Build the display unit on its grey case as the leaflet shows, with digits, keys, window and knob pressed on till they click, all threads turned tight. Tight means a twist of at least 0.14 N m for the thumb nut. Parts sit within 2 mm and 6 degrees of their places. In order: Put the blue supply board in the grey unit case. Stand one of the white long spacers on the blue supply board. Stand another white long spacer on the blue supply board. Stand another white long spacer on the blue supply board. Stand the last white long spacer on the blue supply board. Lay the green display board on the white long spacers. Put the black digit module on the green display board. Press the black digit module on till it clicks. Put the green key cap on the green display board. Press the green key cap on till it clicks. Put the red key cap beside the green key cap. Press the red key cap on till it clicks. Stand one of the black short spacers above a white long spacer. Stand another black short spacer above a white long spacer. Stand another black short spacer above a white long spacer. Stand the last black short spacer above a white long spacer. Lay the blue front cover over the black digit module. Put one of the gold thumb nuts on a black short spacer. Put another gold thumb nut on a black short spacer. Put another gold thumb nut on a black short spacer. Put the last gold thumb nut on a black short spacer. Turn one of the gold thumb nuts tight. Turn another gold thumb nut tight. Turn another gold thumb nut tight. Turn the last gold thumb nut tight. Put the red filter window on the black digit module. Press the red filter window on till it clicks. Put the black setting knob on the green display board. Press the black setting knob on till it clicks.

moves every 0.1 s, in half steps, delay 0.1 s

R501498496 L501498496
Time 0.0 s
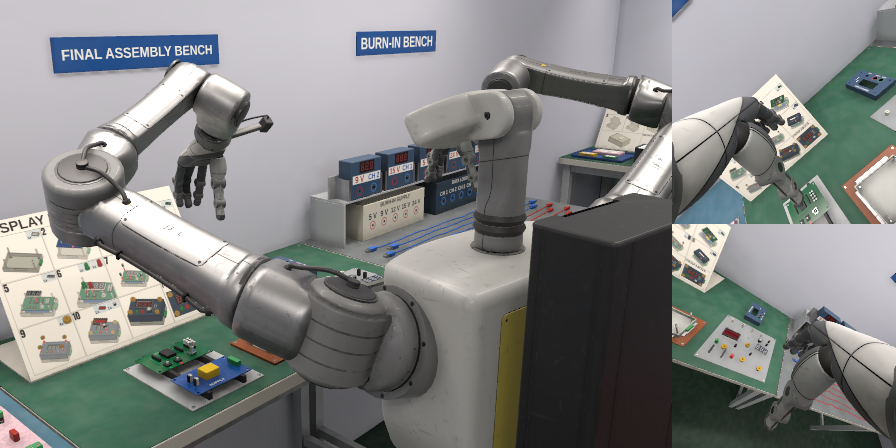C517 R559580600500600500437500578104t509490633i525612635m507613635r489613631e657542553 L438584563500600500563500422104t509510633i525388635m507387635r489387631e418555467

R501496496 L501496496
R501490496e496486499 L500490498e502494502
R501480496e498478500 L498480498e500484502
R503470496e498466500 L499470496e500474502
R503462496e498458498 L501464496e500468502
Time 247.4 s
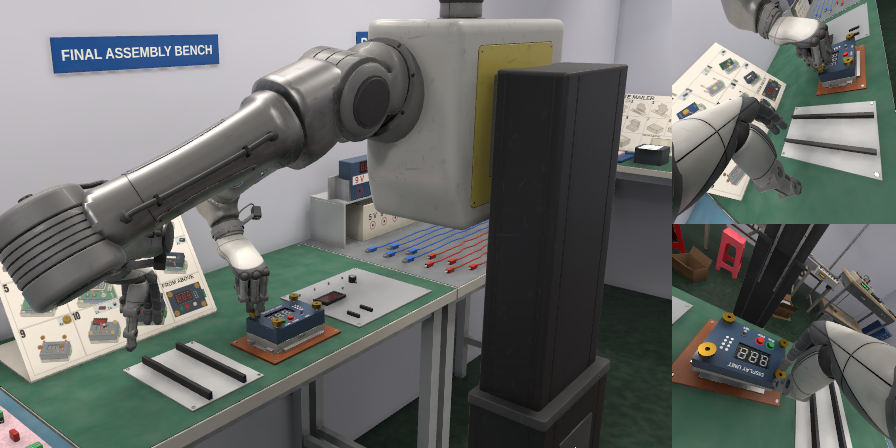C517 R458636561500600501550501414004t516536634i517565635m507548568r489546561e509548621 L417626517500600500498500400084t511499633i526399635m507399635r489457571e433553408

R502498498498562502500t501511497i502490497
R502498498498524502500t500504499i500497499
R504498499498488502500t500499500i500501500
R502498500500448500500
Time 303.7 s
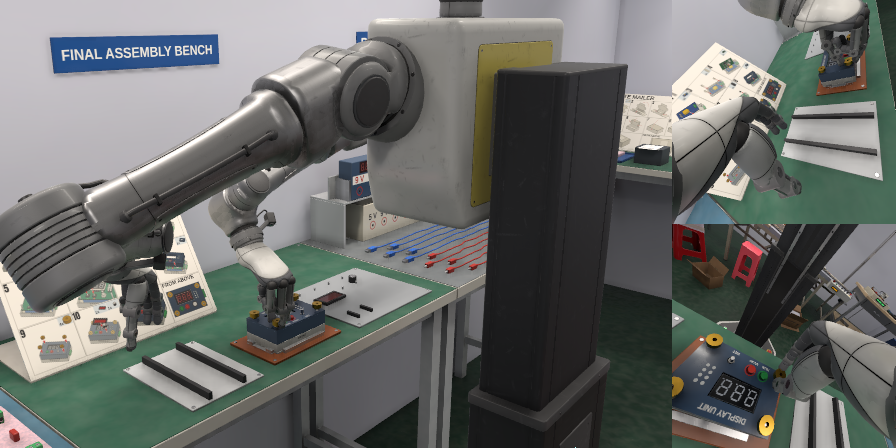C517 R470636551500600501561501421005t516536634i517565635m507548573r489544564e510552619 L417626517500600500498500400084t511499633i526399635m507399635r489457571e433553409

R502498500498564502500t500510497i501490497
R502496500498526502500t500503499i500497499m500500501r500500501
R502496500498488502500t500499500i500501500m500500502
R502498500500446500500
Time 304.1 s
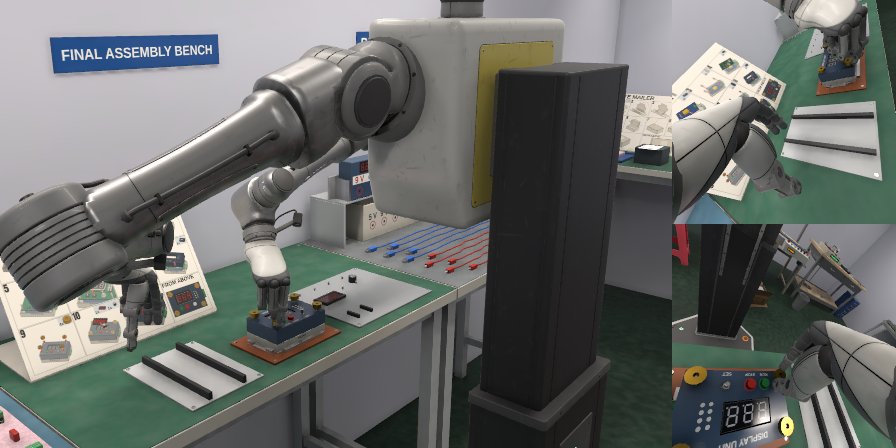C517 R470636551500600500534500406006t516535634i517567636m507548572r489544563e519553627 L417626517500600500498500400084t511499633i526399635m507399635r489457571e433553409

R502498500500414500500
R502496500500392500500t500499500i500500499e419482424
R502496498502384500500t500497500i500502500
R504496501502380500500i500502500
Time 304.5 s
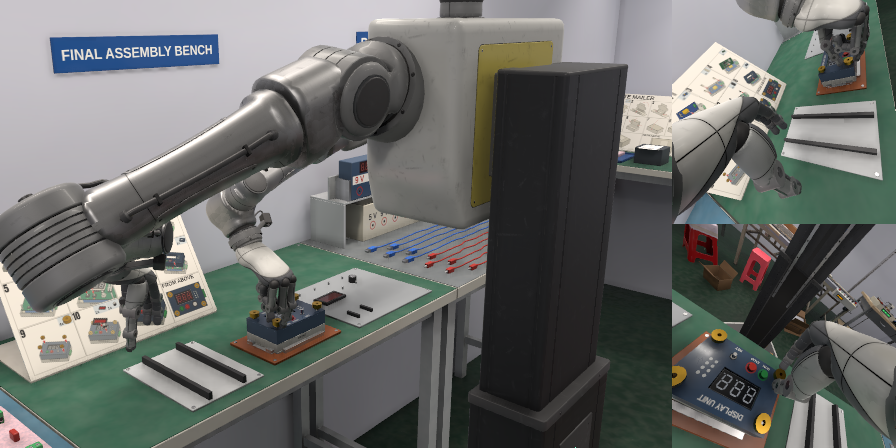C517 R470636551499600499580500441008t516534634i517568635m507548572r489544563e509552618 L416626517500600500498500400084t511499633i526399635m507399635r489457571e433553409

R504498501502378500500e435478416
R504500501502380500500m500500502r500499504
R504500501504384501500t500502500i499498500m499499508r500499508
R504498501504404501500t501505500i500495500e468478450
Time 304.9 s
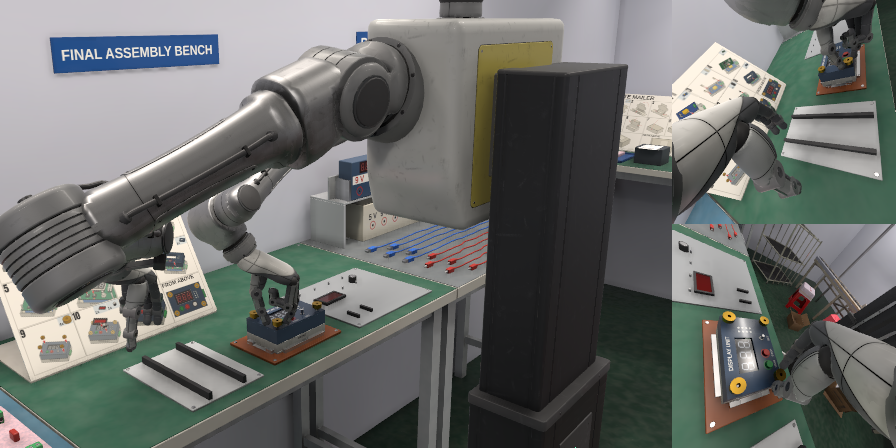C517 R470636551500600499598501521011t515531634i517570635m507548574r489544566e496547603 L417626517500600500498500400084t511499633i526399635m507399635r489457571e433553409

R502498502502432500500r500500504
R504498503502478500500t501504500i501495500
R504500501502522500500t500504499i501495499
R502500500502566500500t501510497i502490497m500500497r500500497
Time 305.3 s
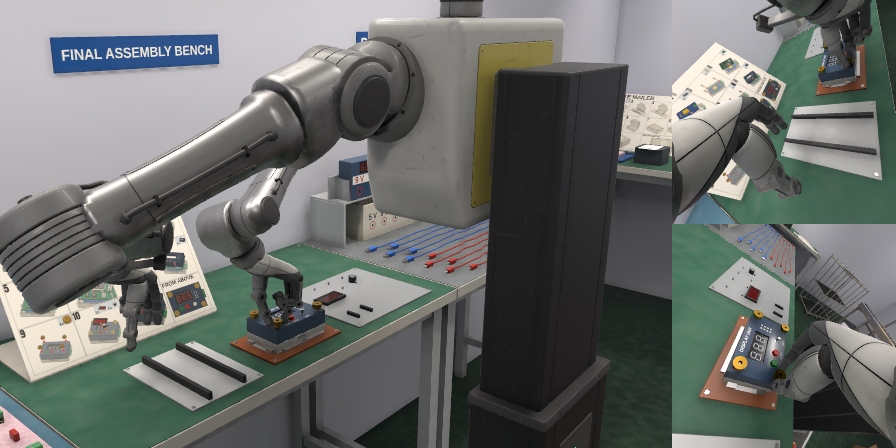C517 R471636551500600500585500553007t516534635i517567636m506547580r489543571e492544597 L417626517500600500498500400084t511499633i526399635m507399635r489457571e433553409

R502498500500598500500t501515495i502486495e526522539
R502498500498612500500t501513496m500500496r500500497
R502498500498616500500t501514496i501486495m500500497r500500497
R502498500498616500500t501514496m500500497r500500497e557520572
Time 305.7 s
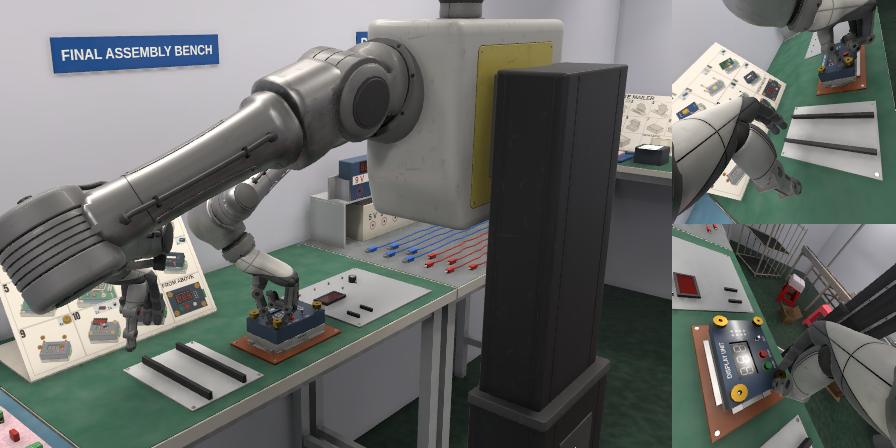C517 R470636551500600500599500489004t516536634i517565635m507547576r489543568e497548604 L417626517500600500498500400084t511499633i526399635m507399635r489457571e432553409

R502496500500614502500t501514496i502486495m500500497r500500497
R500496500500612502500t501514496m500500497r500501497
R502498500498604502500t501514496m500500497r500501497e571514571
R502498500496588501500t501514496m500500497r500501497
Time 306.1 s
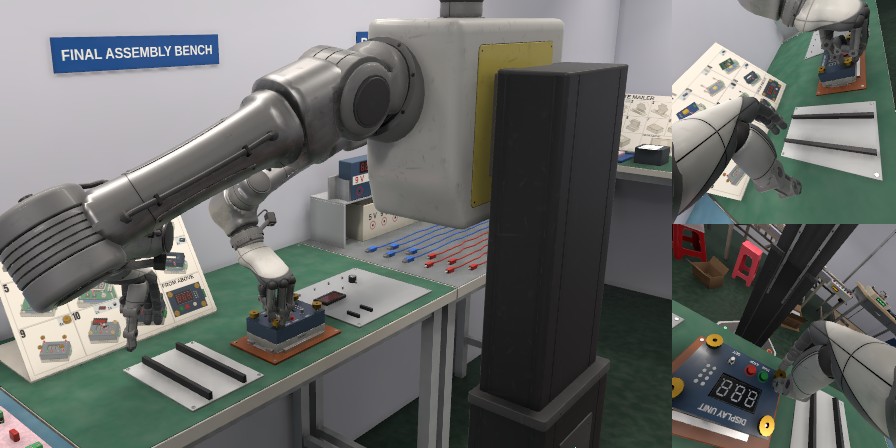C517 R470636551500600501561501421004t516536634i517565635m507547573r489544564e510552619 L417626517500600500498500400084t511499633i526399635m507399635r489457571e433553409

R502498500498568502500t501514496m500500497r500501498
R500498500498538502500t501514496m500500497r500501498
R500498500498514502500t501514495m500501498r500502499
Rt501514495m500501498
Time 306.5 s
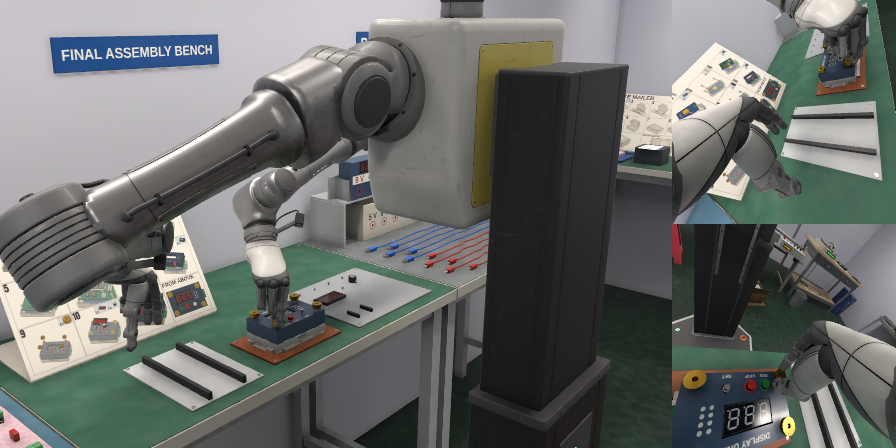C517 R470636550500600500526500403005t516535634i517565635m507547569r489545561e520554628 L417626517500600500498500400084t511499633i526399635m507399635r489457571e433553409

Rt501514496
R502498500500498500500t501511497i502489497
R502498500500488500500t500504499i500496499m500500501
R502496500500472500500t500499500i500501500
R502496500502442500500
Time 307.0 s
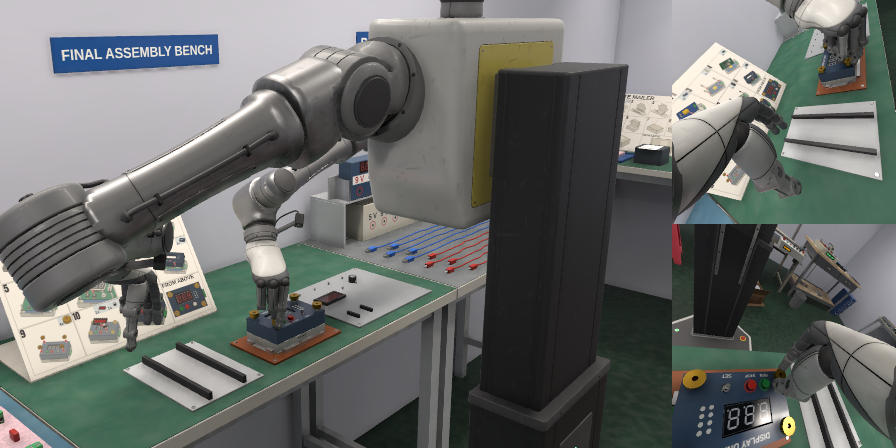C517 R470636551500600500528500404006t516535634i517566636m507548568r489547560e520554628 L417626517500600500498500400084t511499633i526399635m507399635r489457571e433553409

R502498500502414502500t500499500e431484442
R502498500500394500500t500499500i500499500
R504496501500384498500t500497500i500501499
R504496499502378500500e425480413
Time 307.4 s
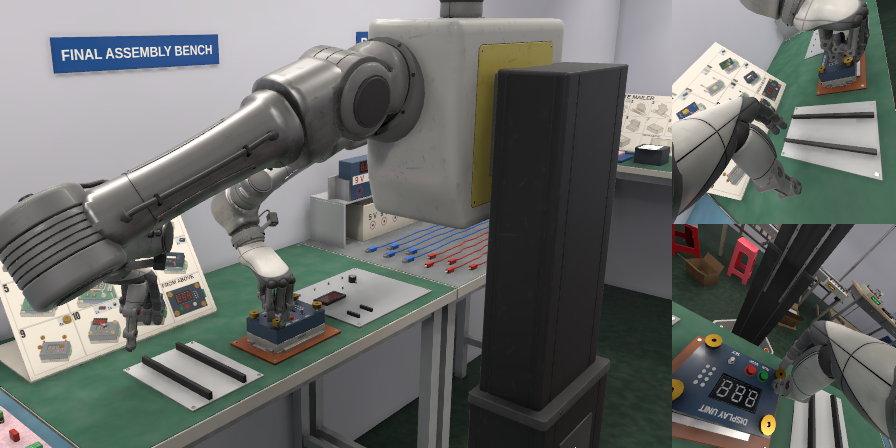C517 R470636551499600500573500432008t516534634i517568636m507548569r489547560e509551618 L417626517500600500498500400084t511499633i526399635m507399635r489457571e433553409

R504498501502378500500i500502499
R504500501502378500500
R504500501504382501500t500502500i499500500m500499512r500497511e456474434
R504498501504404501500t501505500i500498501
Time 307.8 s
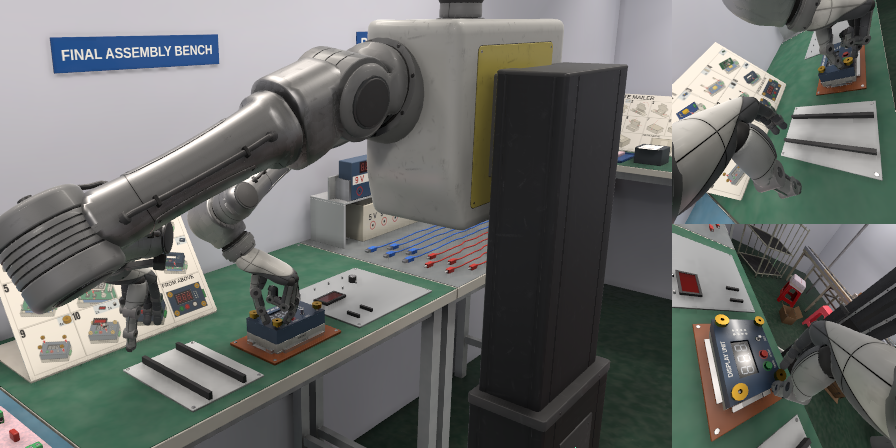C517 R470636551500600499599501511012t515531634i517570635m507548569r489547560e497548603 L417626517500600500498500400084t511499633i526399635m507399635r489457571e432553409

R504498501502434500500r500498508
R504500501502478498500t501504500i501496500
R504500501502520500500t500500499i500496500
R502498500500566500500t500505498i500494498m500500499
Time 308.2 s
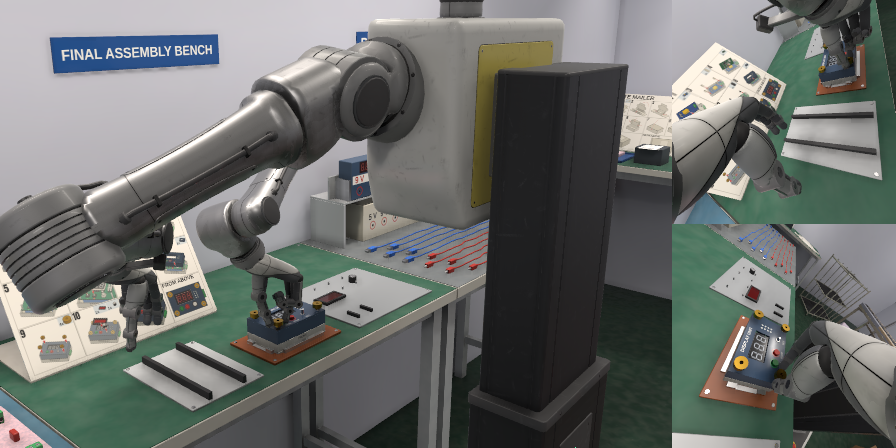C517 R470636551500600500585500553007t516535634i517568636m507547581r489543571e493545597 L417626517500600500498500400084t511499633i526399635m507399635r489457571e433553409

R502498500500598500500t501509497i501490497m500500496r500500497e528522539
R502498500500612500500t501513497i502488496
R502498500500614500500t501513497i502487496m500500497r500500497e546520564
R502498500498616500500t501512497m500500497r500500497
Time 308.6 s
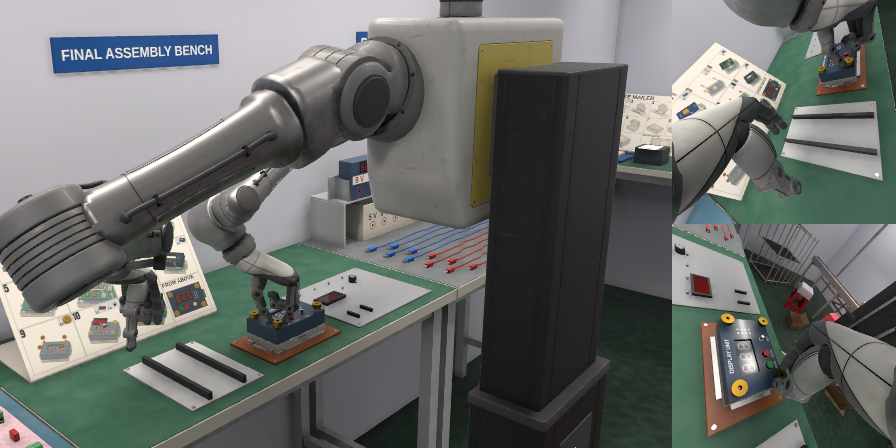C517 R470636551500600501600500499004t516536633i517566635m507548577r489543569e497548604 L417626517500600500498500400084t511499633i526399635m507399635r489457571e433553409

R502498500498614502500t501512496m500500497r500500497e564518578
R502498500498612502500t501512496m500500497r500500497
R500498498498604502500t500512496m500500497r500501497
R500498498498586502500t500512496m500500497r500501497e562510555
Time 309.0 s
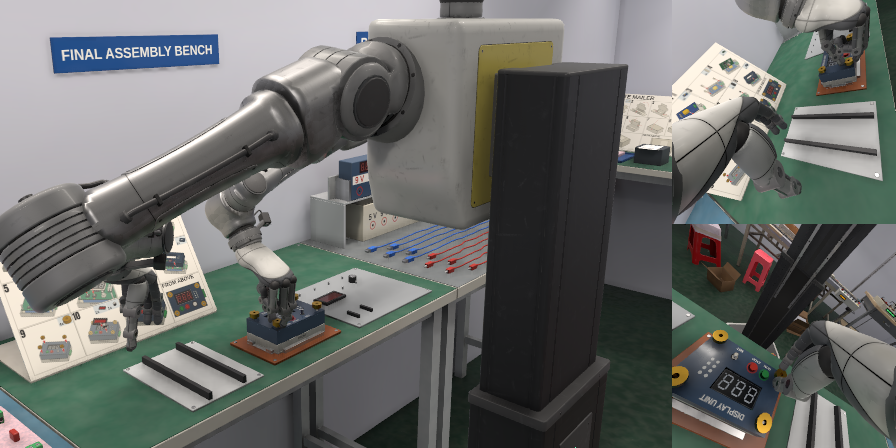C517 R471636551500600501568501427004t516537634i517567635m507548574r489544565e510552619 L417626517500600500498500400084t511499633i526399635m507399635r489457571e433553409

R500498498498564502500t500509498i501490497
R500498500498526502500t500503499i500497499m500500501r500499501
R500498498498486502500t500500499i500501500m500500502r500499502
R500498498500444500500t500500499
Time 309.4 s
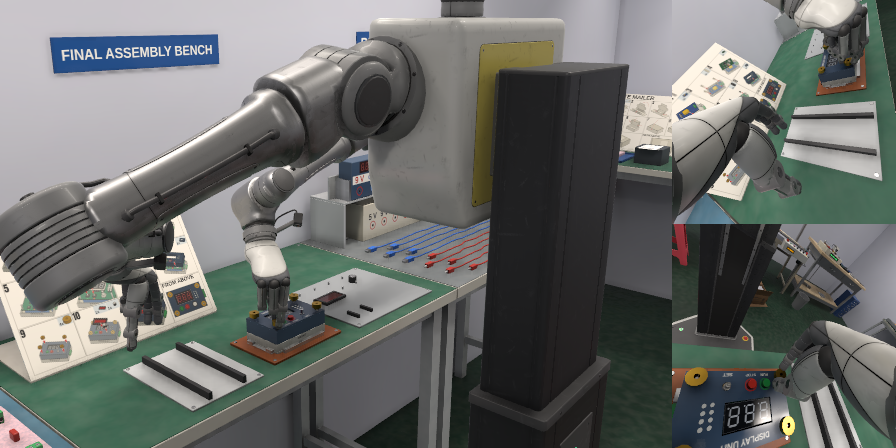C517 R471636551500600500531500405005t516536634i517567635m507548572r489544563e519553627 L417626517500600500498500400084t511499633i526399635m507399635r489457571e433553409

R502498498500412500500t500499500i500501500
R502496500500392500500i500501500e423484426
R504496501500382500500t500498500i500502500
R504496501502378500500e425478413
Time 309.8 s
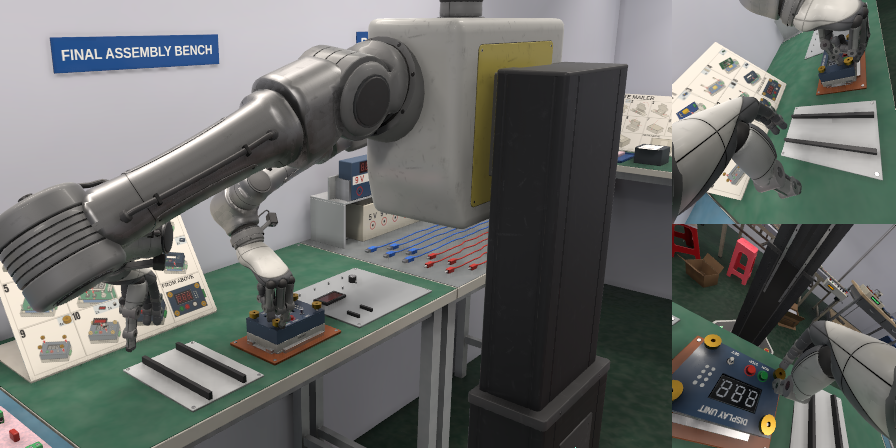C517 R470636551499600500573500432008t516534634i517569636m507548573r489544564e509552618 L416626517500600500498500400084t511499633i526399635m507399635r489457571e433553409

R506498501502378500500
R506498501502376498500t500498501m500500502r500500503e444476422
R506500501502382498500t500499501i500498500m499499507r500500507
R504498501502402498500t500503501i500495500
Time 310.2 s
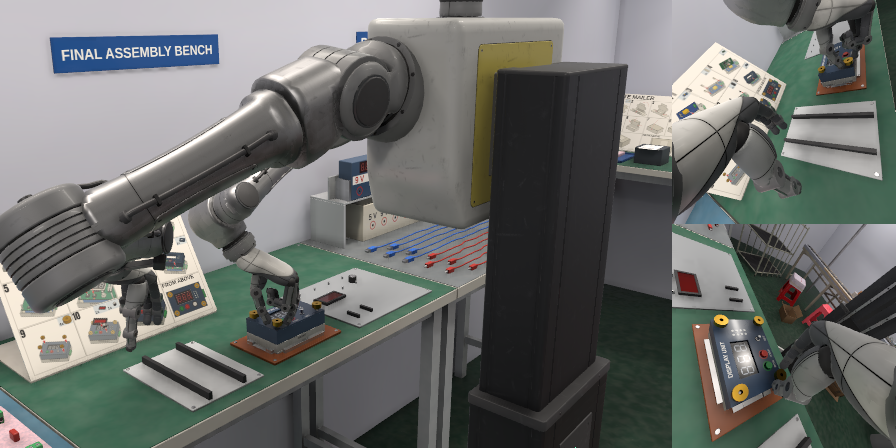C517 R470636551499600499598501521011t516532634i517571636m507548575r489543566e495547600 L417626517500600500498500400084t511499633i526399635m507399635r489457571e433553409

R502498500502432500500t501505500i500494500
R504498501502476500500t501505500i500495500
R504498501502520500500t500505498i500495498e498500498
R504498501500566500500t501510497i502490496m500500497r500500497
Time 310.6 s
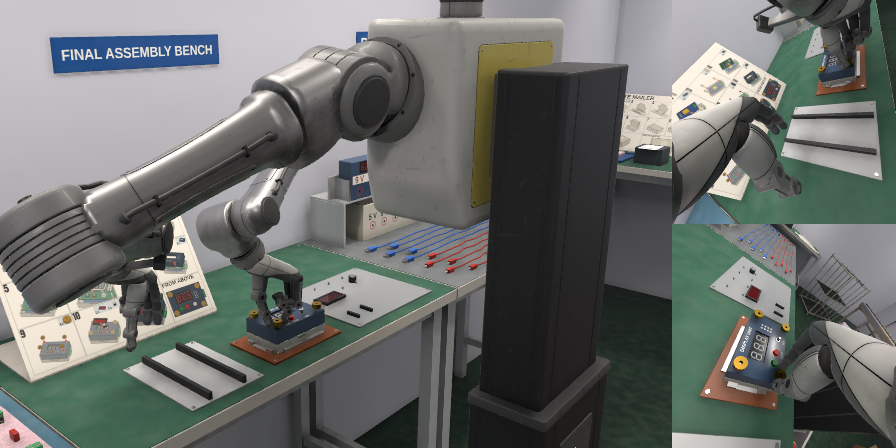C517 R470636551500600499583501555007t516534635i517567636m506547580r489543571e493545597 L417626517500600500498500400084t511499633i526399635m507399635r489457571e433553409

R502498500500596500500t501515495i502486495
R502498500500612500500t501514496m500500496r500500497e538524553
R502498500498616500500t501514496i502487496m500500497r500500497
R502496500498616500500t501513496m500500497r500500497
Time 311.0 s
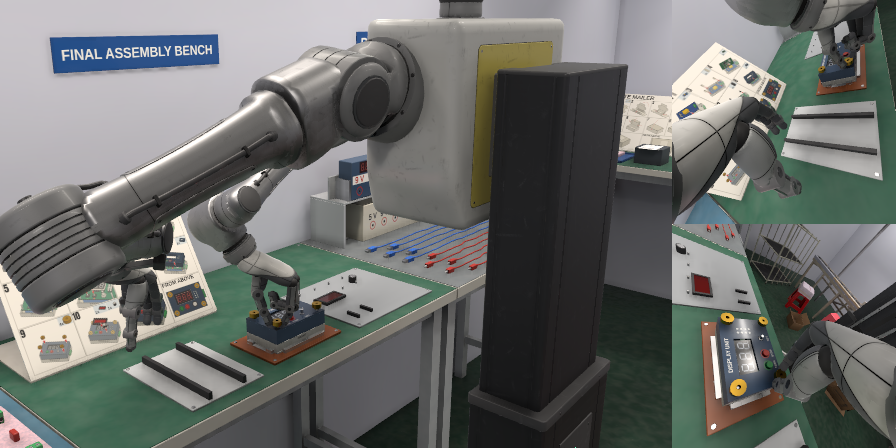C517 R470636551499600501600501499004t516536634i517565635m506547577r489544568e497548604 L417626517500600500498500400084t511499633i526399635m507399635r489457571e433553409

R502496500498616500500t501513496m500500497r500500497e563518575
R502498500498612500500t501513496m500500497r500501497
R502498500498604502500t501513496m500500497r500501497
R502498500498586502500t501513496m500500497r500501497
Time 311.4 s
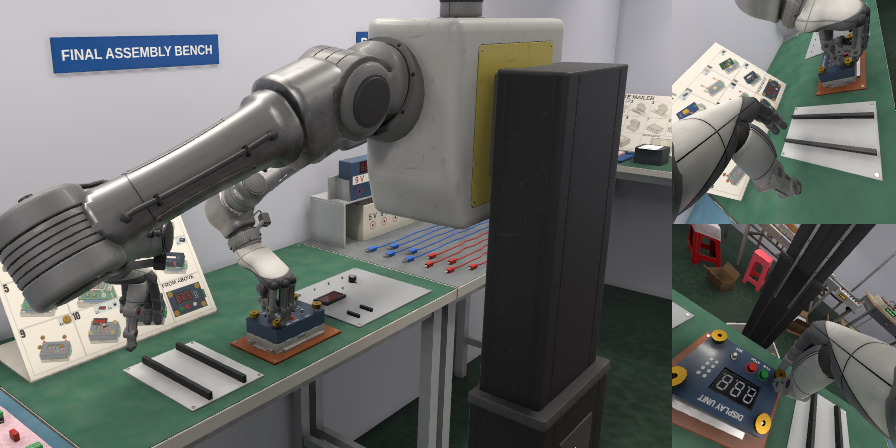C517 R470636551500600501568501427004t516536634i517565635m507547573r489544564e510552619 L417626517500600500498500400084t511499633i526399635m507399635r489457571e433553409

R502496500498564502500t500510497i501490497e548502542
R502496500498526502500t500503499i500497499m500500501r500500501
R502498500498488502500t500499500i500501500m500500502
R502498500500446500500
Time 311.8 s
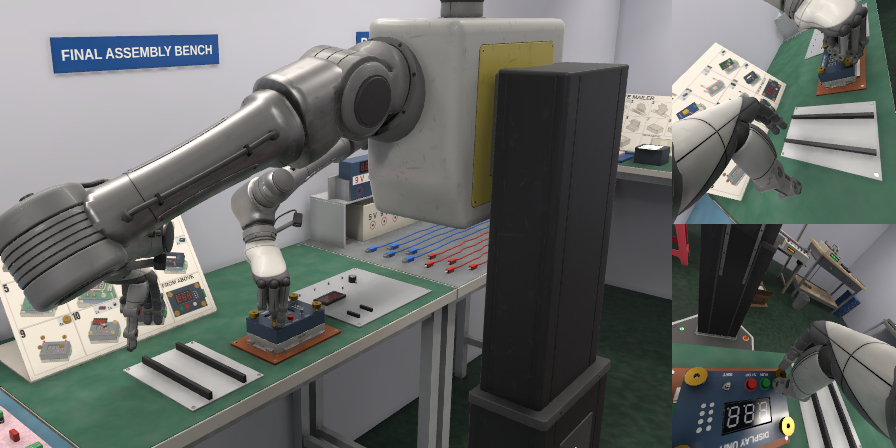C517 R471636551500600501530501405005t516535634i517566635m507548571r489545562e519553628 L417626517500600500498500400084t511499633i526399635m507399635r489457571e433553409

R500496500500414500500
R502496498500394500500t500499500i500500499
R504498499500384500500t500497500i500501500e421482416
R504498501502380500500i500502500
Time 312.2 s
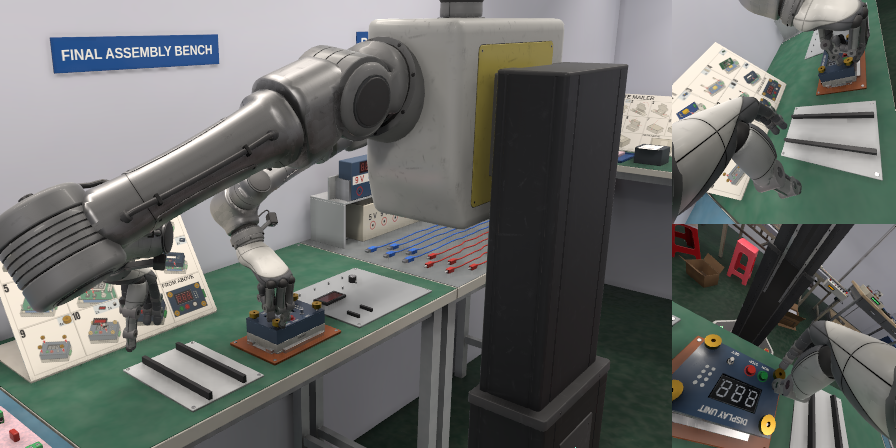C517 R470636551499600499574500432007t516534634i517568635m507548573r489545563e509552618 L416626517500600500498500400084t511499633i526399635m507399635r489457571e433553409

R504498503502378500500m500500501r500499502
R504498501502378500500t500499500m500500502r500499504e446476424
R504498501504384501500t500502500i499498500m500499507r500499508
R504498501504404501500t501505500i500495500
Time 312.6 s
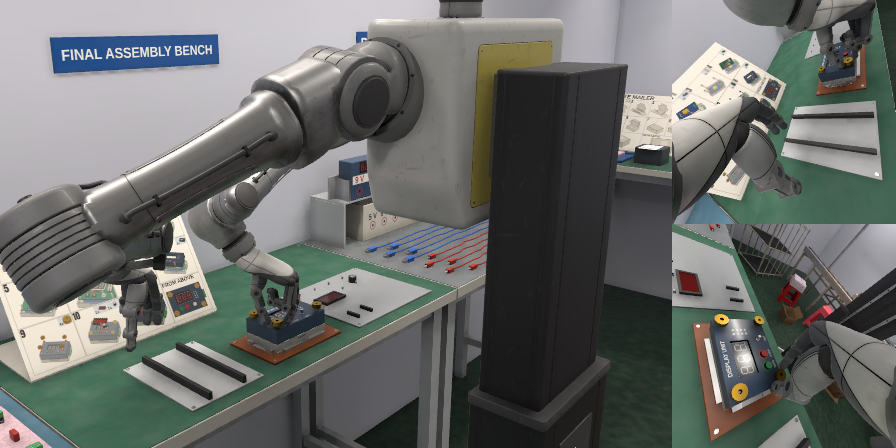C517 R470636551499600498599501511011t515531634i517570636m507548574r489544565e497548603 L417626517500600500498500400084t511499633i526399635m507399635r489457571e433553409

R504500501502432500500i500495500
R504500503502478500500t500502500i500495500
R504498501502522500500t500505498i500495498r500500499
R502498500502566500500t501510497i502490496m500500497r500500497e513514518
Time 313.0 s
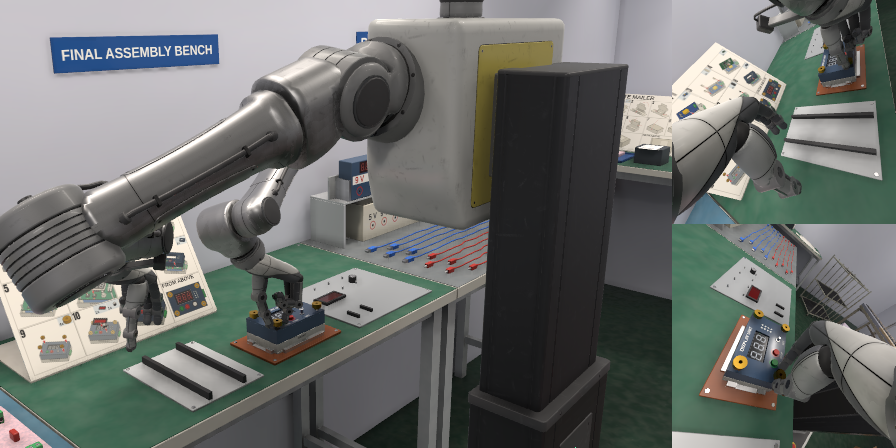C517 R471636551500600500585500553007t516533635i517566636m507547580r489543572e493545598 L417626517500600500498500400084t511499633i526399635m507399635r489457571e433553409

R502498500500596500500t501515495i502487495
R502498500498612500500t501514496m500500496r500500497
R502498500498616500500t501513496m500500497r500500497e546522562
R502498500498616500500t501513496m500500497r500500497
